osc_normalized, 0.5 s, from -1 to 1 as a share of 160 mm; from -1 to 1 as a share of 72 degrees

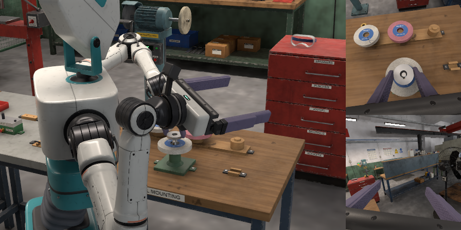R 354 -433 504, 95 29 -7, 26 -92 -28, 128. L 400 237 138, 33 40 -86, 78 -62 1, 56. Base. Camera -67 -1345 864, 26 89 -37, 96 -28 -1

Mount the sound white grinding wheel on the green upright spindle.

[0.000, 0.000, 0.000, 0.000, 0.000, 0.000, -1.00, 0.000, 0.003, -0.143, 0.000, 0.001, -0.029, 0.27, 0.000, 0.000, 0.000]
